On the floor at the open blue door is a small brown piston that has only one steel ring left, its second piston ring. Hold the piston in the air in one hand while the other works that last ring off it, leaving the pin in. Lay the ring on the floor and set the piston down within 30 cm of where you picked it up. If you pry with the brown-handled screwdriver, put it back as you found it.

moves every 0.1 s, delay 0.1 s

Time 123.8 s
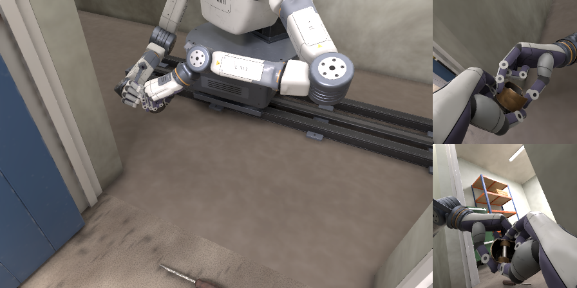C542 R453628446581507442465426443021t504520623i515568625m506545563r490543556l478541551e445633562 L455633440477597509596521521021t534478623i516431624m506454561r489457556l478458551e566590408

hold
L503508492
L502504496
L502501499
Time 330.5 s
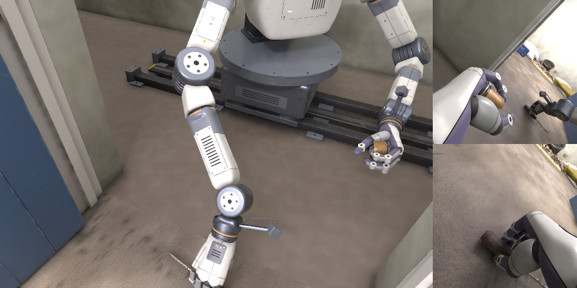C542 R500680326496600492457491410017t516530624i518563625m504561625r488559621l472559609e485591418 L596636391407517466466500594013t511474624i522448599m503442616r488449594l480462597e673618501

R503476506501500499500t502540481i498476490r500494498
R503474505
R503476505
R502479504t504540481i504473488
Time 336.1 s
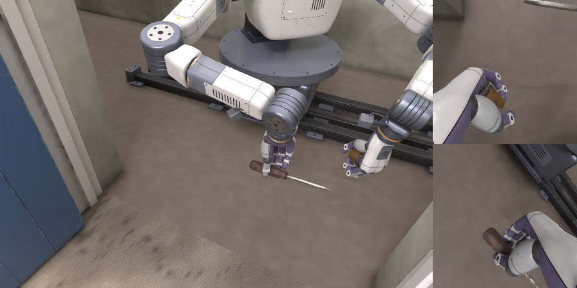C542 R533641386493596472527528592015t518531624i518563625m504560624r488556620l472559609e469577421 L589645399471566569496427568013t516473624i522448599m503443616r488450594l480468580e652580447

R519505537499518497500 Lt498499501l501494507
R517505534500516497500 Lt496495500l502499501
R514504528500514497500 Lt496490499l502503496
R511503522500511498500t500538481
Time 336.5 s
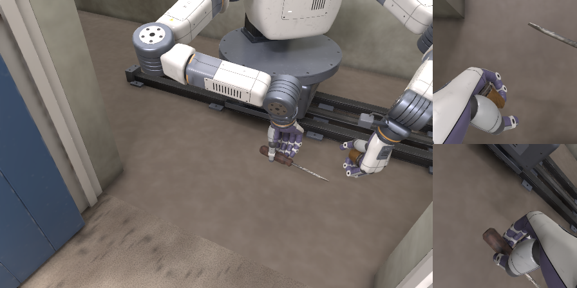C542 R541643401490596473551528581015t518531624i518563625m504560624r488556620l472559609e464580425 L589645399471566569496427568021t515481626i522448599m503443616r488450594l480461590e652580447

R506502513500506499500
R502501504500502499500 Lt502490497l503505491
Lt503487496l504506490
Lt503486495l505505489
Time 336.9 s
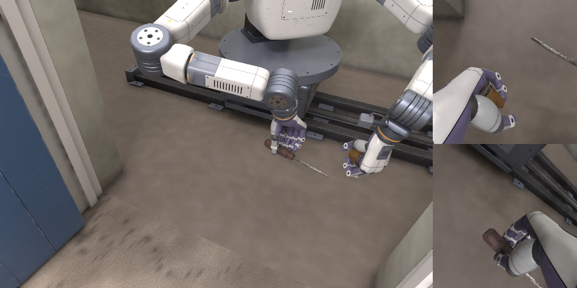C542 R544644407489596474560527575015t517531624i518563625m504560625r487557621l472559609e462581426 L589645399471566569496427568016t515477625i522448599m503443616r488450594l480464586e652580447

Lt500489497l505504490
R501499502499499501500 Lt496494500l504502495
R503497503498498504500t500538481m501491496 Lt494495501l503499502
R505494505496497507500
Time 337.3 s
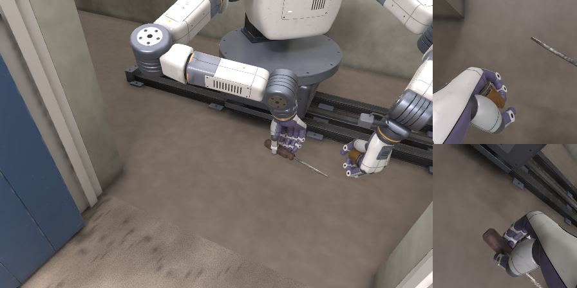C542 R544644407489596474560527576015t517531624i518563625m504560625r487557621l472559609e462581426 L589645399471566569496427568007t518468622i522448599m503443616r488450593l481470577e652580447

R506493507494496510500
R507492509494494511500 Lt499505501l501495506
R508491509494494512500 Lt499508502l500493510
R509491510493494513500t500538482 Lt499509502l500492510
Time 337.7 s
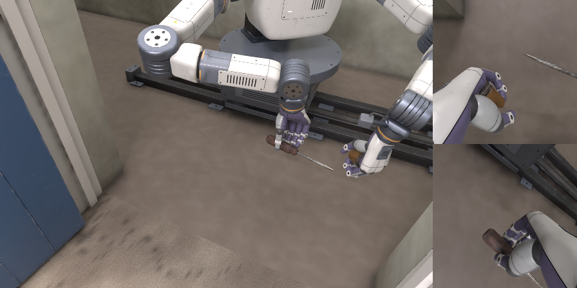C542 R546642410480592466551540577015t516531624i518562625m505560625r487558621l472559609e468580422 L589645399471566569496427568012t515472624i522448599m503442616r488449594l480468580e652580447

R509491510492494513500 Lt498504501l500493508
R510492509493494512500 Lt497498500l502499501
R512492505494495511500 Lt497491500l503504495
R513494502496496508500
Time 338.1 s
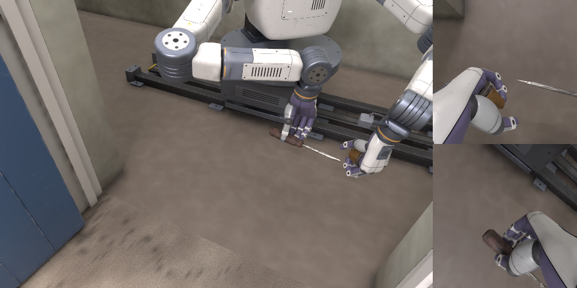C542 R549638413469584456538554576016t515531624i518562625m505560625r487558621l472559609e479579416 L589645399471566569496427568022t515482626i522448599m503443616r488450594l479460591e652580447

R513497498498498504500
R511499497 Lt502487496l503505491
R508500497 Lt503484495l503506490
R505500498 Lt502482494l503506489
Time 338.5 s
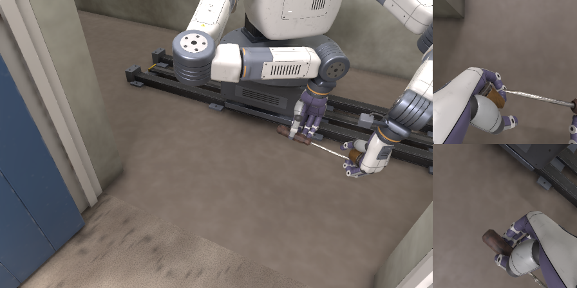C542 R554636413463578450529561574016t515531624i518562625m505560625r487558621l472559609e488579413 L589645399471566569496427568018t515478625i522448599m503443616r488450594l480464586e652580447

Lt499486495l504505490
Lt497493499l504502495
Lt494497501l503498502
hold
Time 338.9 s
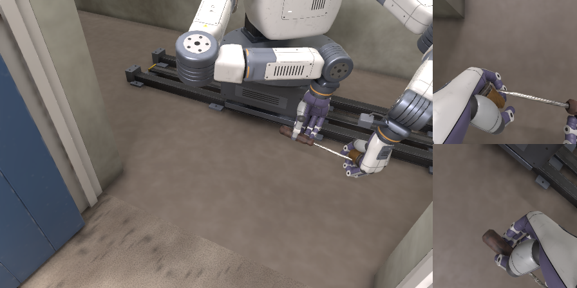C542 R555636412463579450529560574016t515531624i518562625m505560625r487558621l472559609e489579413 L589645399471566569496427568005t518465620i522448599m503443616r488450593l480471576e652580447

R500499500
R501499499499501499500
R502499498499502498500
R503499498499502498500
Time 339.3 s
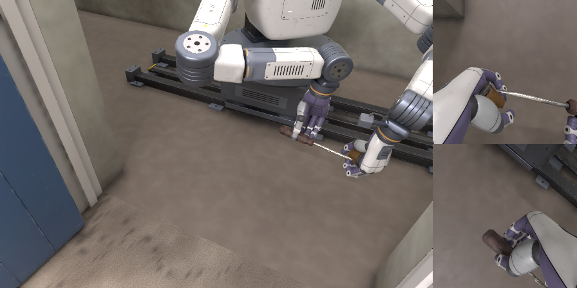C542 R555636412463579450529561574016t515531624i518562625m505560625r487558621l472559609e489579413 L589645399471566569496427568009t515469623i522448599m503442616r488449594l480469578e652580447

R503498498499502497500t500538482
R503498499499503497500
R502499499499503497500
R502500499
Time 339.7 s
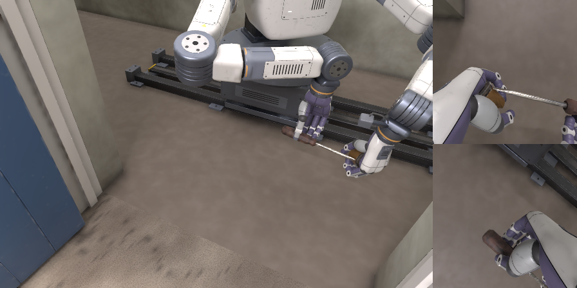C542 R557636411464579450534560572016t514530624i518562625m505561625r487559621l472559609e488579413 L589645399471566569496427568010t515470623i522448599m503442616r488449594l480469578e652580447

hold
hold
hold
R499500500501500498500
R498500500503501495500
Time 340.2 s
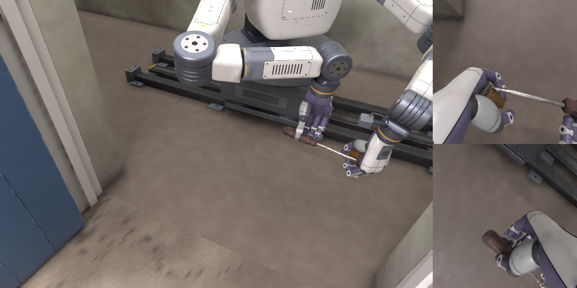C542 R557636411465579451536560571016t514530624i518562625m505561625r487559621l472559609e488579413 L589645399471566569496427568010t515470623i522448599m503442616r488449594l480469578e652580447

R499500499504501494500
R501500498
hold
hold
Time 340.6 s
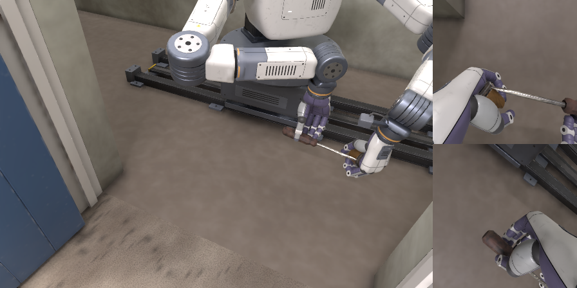C542 R557636411469583454540555573016t513530624i518562625m505561625r487559621l472559609e485580414 L589645399471566569496427568010t515470623i522448599m503442616r488449594l480469578e652580447

hold
hold
R498500501
R496500501
R495499498
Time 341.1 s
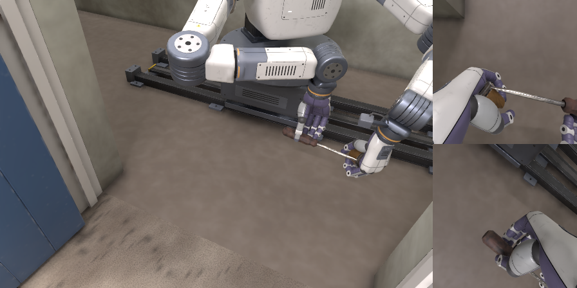C542 R557636411469583454540555573016t513530624i518562625m505561625r487559621l472559609e485580414 L589645399471566569496427568010t515470623i522448599m503442616r488449594l480469578e652580447

R495498495
R497498494
R500499495
R501499497
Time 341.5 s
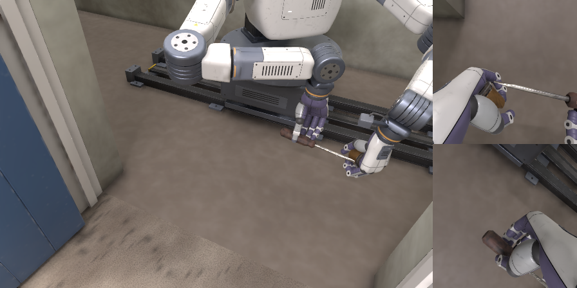C542 R555636409469583454540555573016t513530624i518562625m505561625r487559621l472559609e483579415 L589645399471566569496427568010t515470623i522448599m503442616r488449594l480469578e652580447

Rt503538482i501474488m500490496
hold
R500500500
Rt503539481i497479490
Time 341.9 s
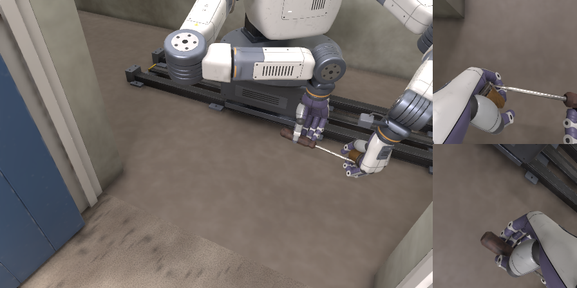C542 R555635409469583454540555573015t513530624i524560625m505561625r487561622l472559609e483579415 L589645399471566569496427568010t515470623i522448599m503442616r488449594l480469578e652580447

Ri496480491
R500500500
R499500500498501500500
R498500501495502500500t505539481i498478490r501492497
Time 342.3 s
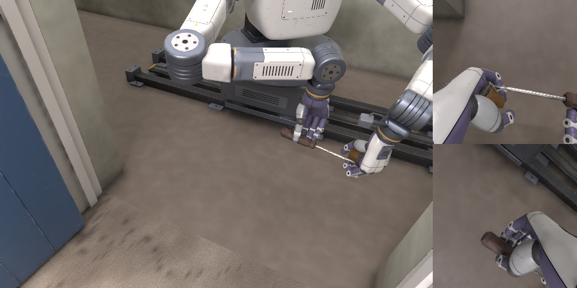C542 R555635409469583454540555573015t513530624i522561625m504561625r487561622l472559609e483579415 L589645399471566569496427568010t515470623i522448599m503442616r488449594l480469578e652580447

R498500502493502501500
R499500502493502501500i495480491m500490495
R501501502493503501500t505519489i495492498m500492497r500497499l500495500
R502502503493503501500t504511494r500499500l501497499
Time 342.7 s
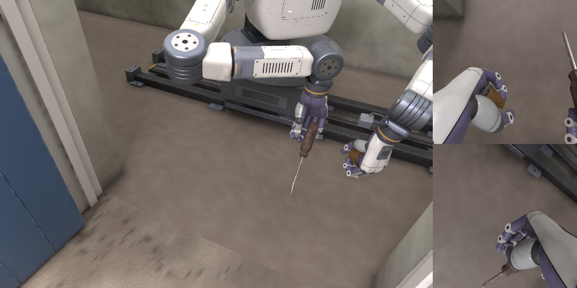C542 R555635409467578447542562566000t514558613i522545619m504555622r488554619l472559609e483579415 L589645399471566569496427568010t515470623i522448599m503442616r488449594l480469578e652580447

R502502503493503501500i499490496m501491497l501497499
R501501502495502501500t502478511i501510504m501502502r500503502l500499500
Rt502483511i501506505m501498502r499499502l499497501
Rt502484510i501506504m501497501
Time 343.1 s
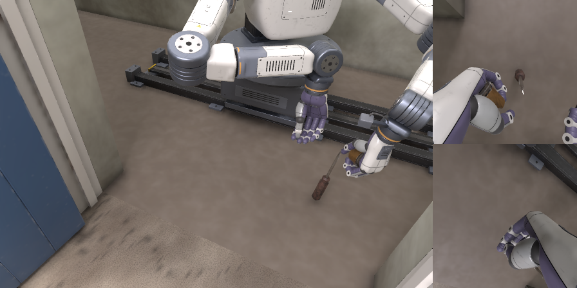C542 R555636410464573442543568559000t513557615i521548622m503555625r488555621l473555609e484580414 L589645399471566569496427568010t515470623i522448599m503442616r488449594l480469578e652580447

Rt502486508i500501502m501496500r500496500l500498500 L500500500
Rt501485505i500501501m501497499
Rt501487504i501500501m501496499
Rt500488503m501497498
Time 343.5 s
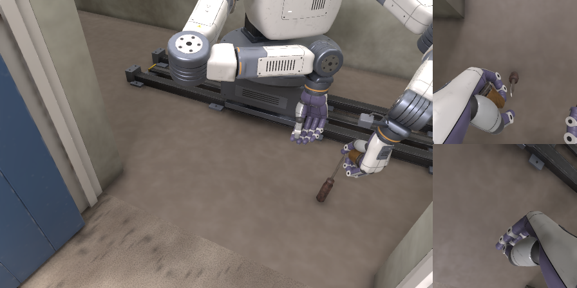C542 R555636410464573442543568559000t514555618i522550625m503554626r488552621l472553609e485580414 L589645399471566569496427568010t515470623i522448599m503442616r488449594l480469578e652580447

hold
Rt499489503i501501500
hold
Rt498490503
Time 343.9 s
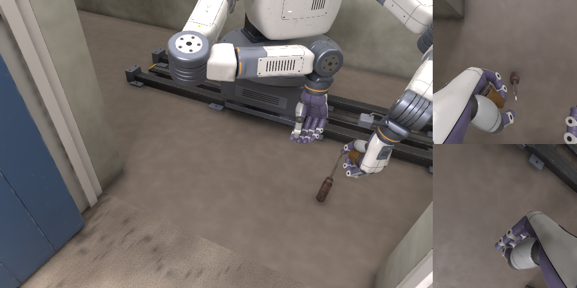C542 R555636410464573442543568559000t514553617i523549625m504552625r488551621l472553609e485580414 L589645399471566569496427568010t515470623i522448599m503442616r488449594l480469578e652580447

Rt498490503i501503501m500499500
hold
Rt497490503i502504501
hold
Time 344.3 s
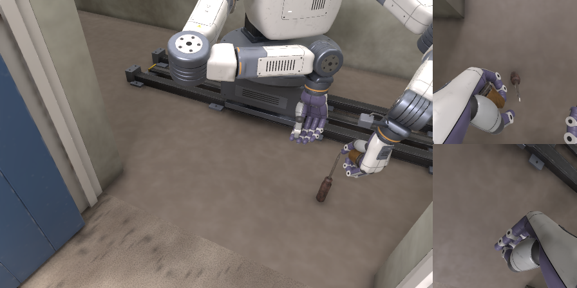C542 R555636410464573442543568559000t514551616i524548625m504550625r488551621l472553609e485580414 L589645399471566569496427568010t515470623i522448599m503442616r488449594l480469578e652580447

Rt497490503
Rt497487503i503507502
Rt516500499i505530505m500508504r499504502l500501500
Rt535513490i507557500m498549508r497524506l497508502
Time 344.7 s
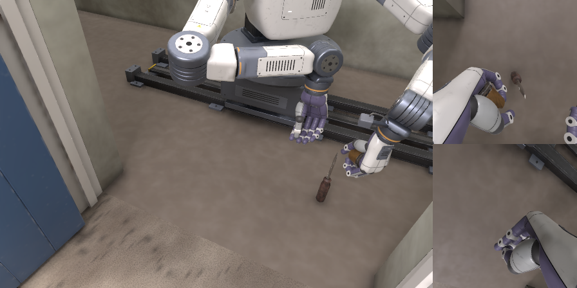C542 R555636410464573442543568559000t514549615i525550626m504549624r488551621l472553609e485580414 L589645399471566569496427568010t515470623i522448599m503442616r488449594l480469578e652580447

Rt543532476i505575482m500585492r495561499l486532499
Rt528543464i502564469m501580478r496579480l487556487
Rt506540464i500537475m502548475r498563471l493555477
Rt496525477i497514488r500528481l499532481
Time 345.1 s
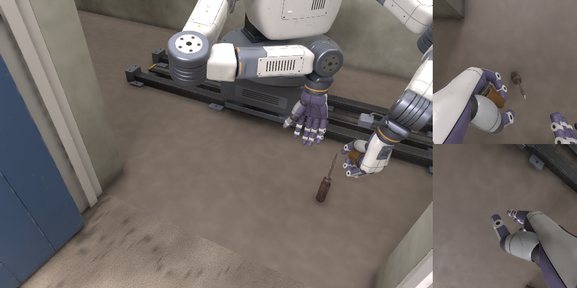C542 R555636410464573442543568559037t561584588i532633608m503638616r482625615l458598604e485580414 L589645399471566569496427568010t515470623i522448599m503442616r488449594l480469578e652580447

Rt496513488i497504496m501508493r501509491l501509492
Rt501503497i496488509m501496503r501500500l501504496
Rt500500503i496463514m501472512r502484510l502495503
Rt502495507i496451507m500450509r503460513l505477509
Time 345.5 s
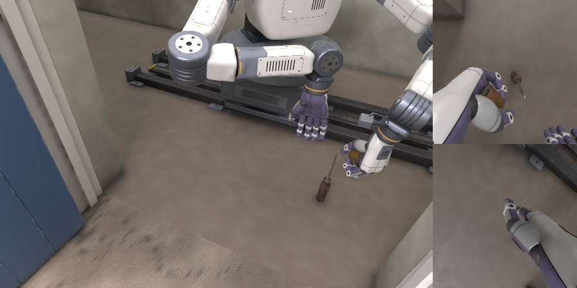C542 R555636410464573442543568559021t557602571i527632608m505644610r483640602l460618590e485580414 L589645399471566569496427568010t515470623i522448599m503442616r488449594l480469578e652580447

Rt505495506i497457494m500450497r503449504l507459506
Rt505496504m500468492r502461495l505465497
Rt505499501i499491494m500486495r501479494l503476492
Rt503499502m500495498
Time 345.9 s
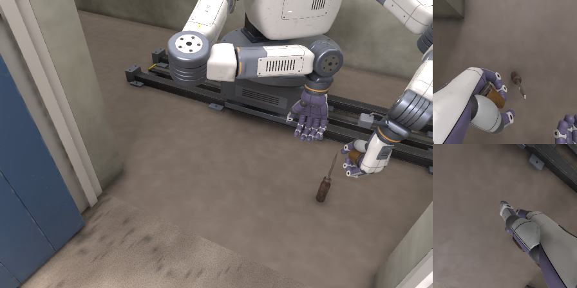C542 R555636410464573442543568559000t562597578i524581606m505587612r487585609l467576594e485580414 L589645399471566569496427568010t515470623i522448599m503442616r488449594l480469578e652580447

Rt502499501r500496498
R500500500501501500500 L502499500
R499501499503504499500 L505496499
R497502497506508497500 L509493498
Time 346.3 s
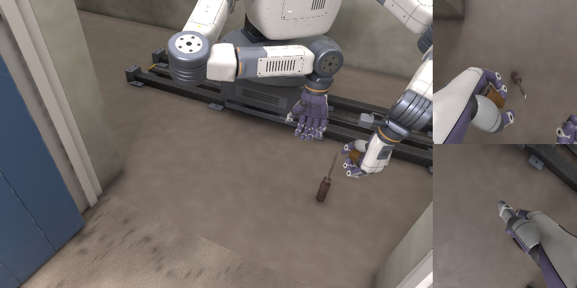C542 R555636410463574443544567559000t564596580i523580605m505584611r487579606l468569591e485580414 L589645399471566569496427568010t515470623i522448599m503442616r488449594l480469578e652580447

R495502496509511496500 L513491498
R494502495510513496500 L516490498
R494503494511514495500 L518489498
R493503494512514495500 L517487498
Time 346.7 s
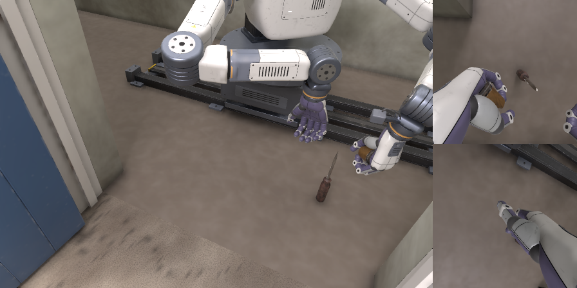C542 R553637409460582460557557559000t565596580i523580605m505584611r487579606l468569591e481581416 L595641398471566569496427568010t515470623i522448599m503442616r488449594l480469578e655578448

R493503494512514495500 L516485499
R493503495512515495500 L515484499
R493503494512515495500 L515484500
R493504494512514495500 L514484501
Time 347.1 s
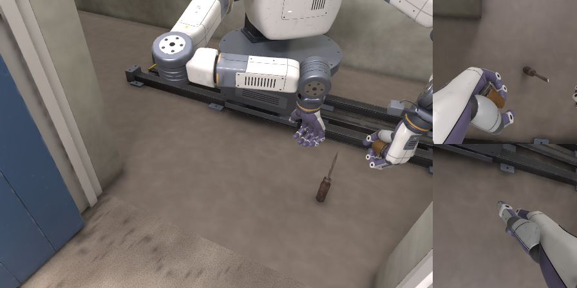C542 R550639407460590483573542554000t565596580i523580605m505584611r487579606l468569591e476582418 L601635398471566569496427568010t515470623i522448599m503442616r488449594l480469578e660575450

R493504494511514495500 L513483501
R492504494511515495500 L512483501
R492504495512514495500 L512483500
R492504494512514495500 L511484500
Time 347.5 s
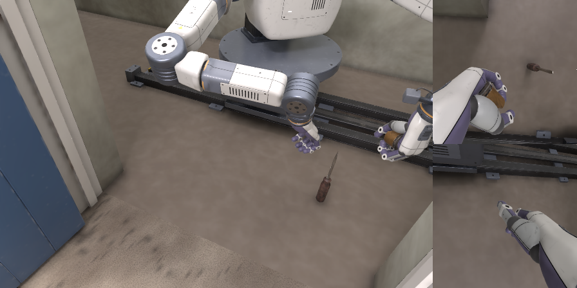C542 R547640406465594507585528544000t565596580i523580605m505584611r487579606l468569591e472584421 L607628398471566569496427568010t515470623i522448599m503442616r488449594l480469578e664571451

R492504494512514495500 L509487501
R492504494512515495500 L507490501
R492505495512515495500 L506492500
R494505494511514496500 L503495500
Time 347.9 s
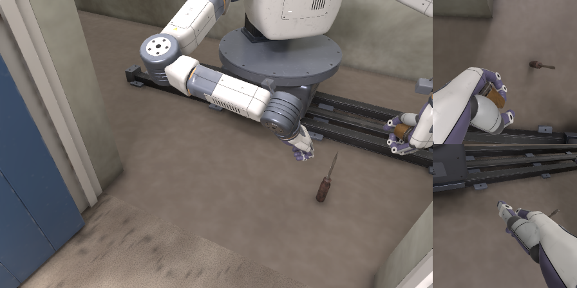C542 R545642404476592530595515529000t565596580i523580605m505584611r487579606l468569591e468586425 L610623398471566569496427568010t515470623i522448599m503442616r488449594l480469578e667569453

R497506492511514496500 L501498500
R500506489512514495500
R502507488512515495500
R504507487512514495500
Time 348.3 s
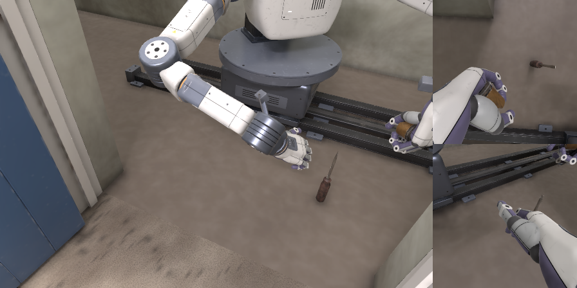C542 R544644401490587548599506511000t565596580i523580605m505584611r487579606l468569591e467589427 L611623398471566569496427568010t515470623i522448599m503442616r488449594l480469578e667568453

R505508487511514495500
R505508487511514495500
R505508487512515495500
R505508487512515495500
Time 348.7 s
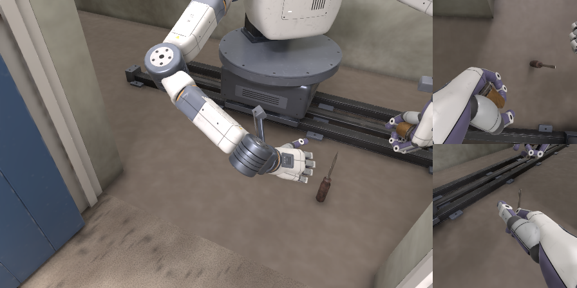C542 R546647397505579561600499493000t565596580i523580605m505584611r487579606l468569591e469593427 L611623398471566569496427568010t515470623i522448599m503442616r488449594l480469578e667568453

R505508488512515495500
R505508488511514495500
R504508488511514495500
R505508488512514495500
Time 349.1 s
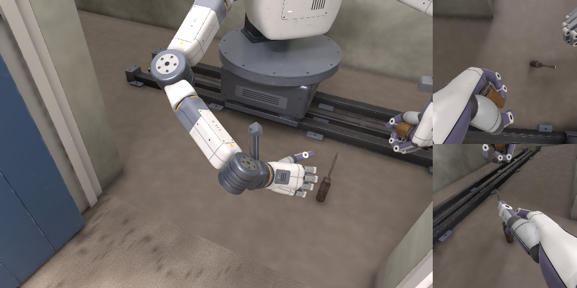C542 R550650391526565571595495469000t565596580i523580605m505584611r487579606l468569591e472597428 L611623398471566569496427568010t515470623i522448599m503442616r488449594l480469578e667568453

R505508488512514495500
R505508489512515496500
R505508489512515496500
R505508489511515495500
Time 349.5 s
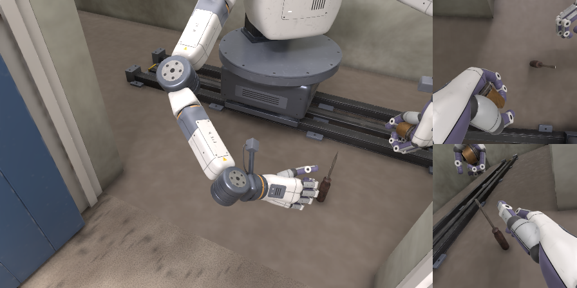C542 R553652387546549574586497449000t565596580i523580605m505584611r487579606l468569591e476602429 L611623398471566569496427568010t515470623i522448599m503442616r488449594l480469578e667568453

R505509489511514495500
R505509489512514495500
R505508489512514495500
R508509492512515495500
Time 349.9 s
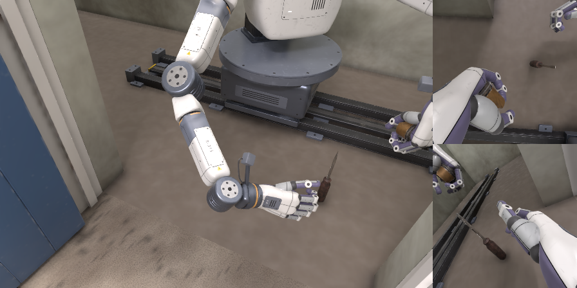C542 R555655382563533570574501433000t565596580i523580605m505584611r487579606l468569591e478607432 L611623399471566569496427568010t515470623i522448599m503442616r488449594l480469578e667568453

R514510495512515495500
R524513502511514495500
R534515509510512496500
R538515514508511497500
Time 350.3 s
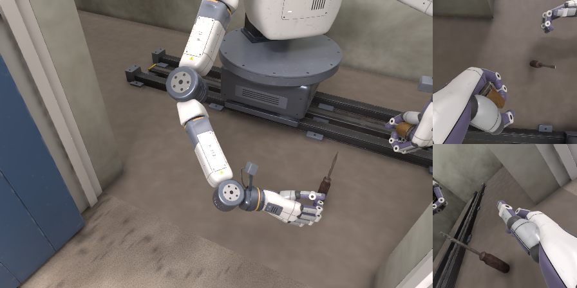C542 R563659381578518560559509420000t565596580i523580605m505584611r487579606l468569591e481612436 L611623399471566569496427568010t515470623i522448599m503442616r488449594l480469578e667568453

R536512514507509497500
R529510512505507498500
R522508508504505498500
R513505505502503499500
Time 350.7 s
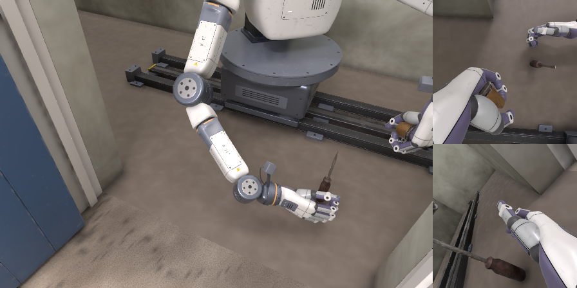C542 R577664386585510552550514415000t565596580i523580605m505584611r487579606l468569591e484619441 L611623398471566569496427568010t515470623i522448599m503442616r488449594l480469578e667568453

R506502502
R501500501500501500500
hold
hold
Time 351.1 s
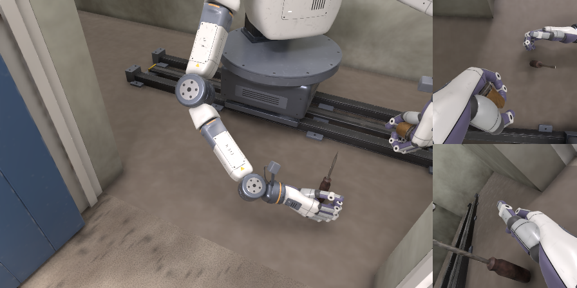C542 R580665387586508550548515414000t565596580i523580605m505584611r487579606l468569591e485621443 L611623398471566569496427568010t515470623i522448599m503442616r488449594l480469578e667568453

R503501502
R507501505
R512502508
R514502510
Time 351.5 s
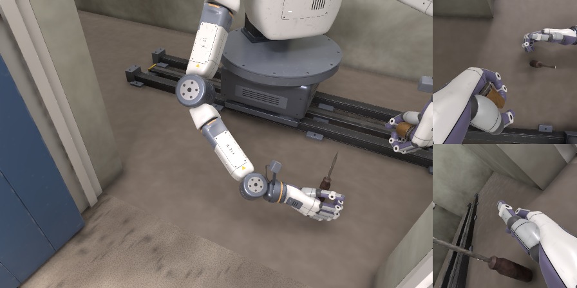C542 R581665388586508550548515414000t565596580i523580605m505584611r487579606l468569591e486621443 L611623398471566569496427568010t515470623i522448599m503442616r488449594l480469578e667568453

R514503512
R513502514
R512501516
R509500517
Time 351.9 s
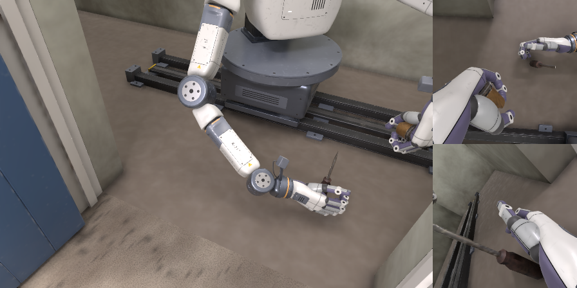C542 R587666393586508550548515414000t565596580i523580605m505584611r487579606l468569591e487623445 L611623398471566569496427568010t515470623i522448599m503442616r488449594l480469578e667568453

R506500515
R503500513
R502500509
R501500507
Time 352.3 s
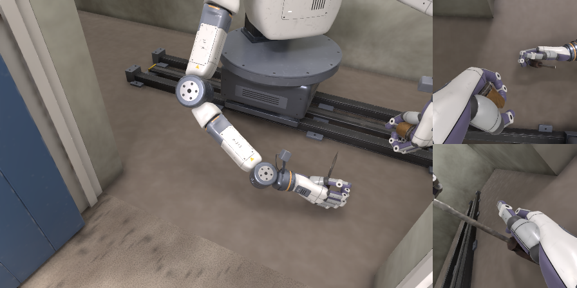C542 R589666399586508550548515414000t565596580i523580605m505584611r487579606l468569591e485624448 L611623398471566569496427568010t515470623i522448599m503442616r488449594l480469578e667568453

R500500504
hold
hold
hold
Ri499487493m500485493r501486492l502489493
